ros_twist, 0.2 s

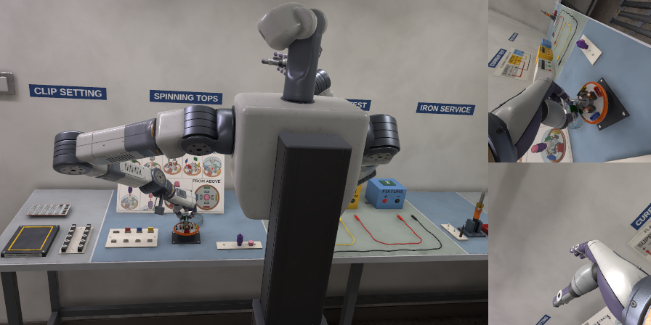R 570 -32 1430, 50 86 11, 86 -51 8, 96, tips 15 -12 123, 21 106 124, 4 106 125, -13 107 122, -28 104 102. L 452 246 872, 46 -4 -89, -6 99 -8, 6, tips 15 -32 125, 15 -62 125, 6 -43 72, -10 -40 64, -22 -39 57. Base. Camera -884 260 1594, 92 -14 -35, -13 -99 8

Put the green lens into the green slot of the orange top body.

right_twist: {linear: {x: 0.000, y: 0.000, z: 0.000}, angular: {x: 0.00, y: 0.00, z: 0.00}}
right_gripper: {position: 0.096}
right_thumb: {thumb_x: 0.000, thumb_y: 0.000, thumb_z: 0.000}
right_index: {index_x: 0.000, index_y: 0.000, index_z: 0.000}
right_middle: {middle_x: 0.000, middle_y: 0.000, middle_z: 0.000}
right_ring: {ring_x: 0.000, ring_y: 0.000, ring_z: 0.000}
right_little: {little_x: 0.000, little_y: 0.000, little_z: 0.000}
left_twist: {linear: {x: -0.002, y: 0.000, z: -0.011}, angular: {x: 0.00, y: 0.00, z: 0.00}}
left_gripper: {position: 0.000}
left_thumb: {thumb_x: 0.000, thumb_y: 0.000, thumb_z: 0.000}
left_index: {index_x: 0.000, index_y: 0.000, index_z: 0.000}
left_middle: {middle_x: 0.000, middle_y: 0.000, middle_z: 0.000}
left_ring: {ring_x: 0.000, ring_y: 0.000, ring_z: 0.000}
left_little: {little_x: 0.000, little_y: 0.000, little_z: 0.000}
cmd_vel: {linear: {x: 0.000, y: 0.000}, angular: {z: 0.00}}
